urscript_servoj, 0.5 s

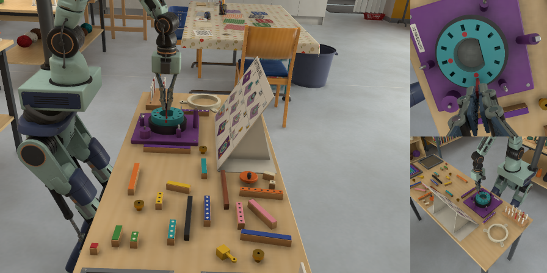R joints -3 14 -14 129 6 37 -106, 379 -64 133, -1 0 -100, 100 0 -1, 4. Torso joints 356. Base. Camera 488 -1375 686, 2 89 -46, 100 0 4
servoj([-0.0492, 0.2472, -0.2528, 2.2584, 0.1008, 0.6519, -1.8466])
rq_move(248)
set_torso([0.356])
set_base([0.000, 0.000, 0.0000])

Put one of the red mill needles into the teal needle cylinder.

servoj([-0.0375, 0.2862, -0.2414, 2.2736, 0.1200, 0.5956, -1.8638])
rq_move(255)
